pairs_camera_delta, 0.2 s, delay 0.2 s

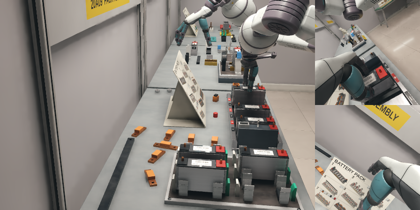R 172 -295 1714, 0 94 35, -100 -3 8, 119, tips 21 -14 152, 30 130 154, 6 130 155. L 439 -86 1743, 0 94 35, -14 35 -93, 46, tips 21 -24 153, 29 -89 155, 6 -90 155. Base. Camera 660, 0 -94 -35

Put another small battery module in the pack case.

R: position x=+1 y=+0 z=-1 rotation rx=+0.0 ry=+0.0 rz=+0.0 thumb thumb_x=+0 thumb_y=+0 thumb_z=+0 index index_x=+0 index_y=+0 index_z=+0 | L: position x=+3 y=+14 z=+2 rotation rx=+0.5 ry=+0.6 rz=-0.3 grip=-15 thumb thumb_x=+2 thumb_y=-33 thumb_z=-9 index index_x=+0 index_y=+21 index_z=-5 middle middle_x=+1 middle_y=+12 middle_z=-4 | base forward=+0 left=+0 turn_left=+0.0
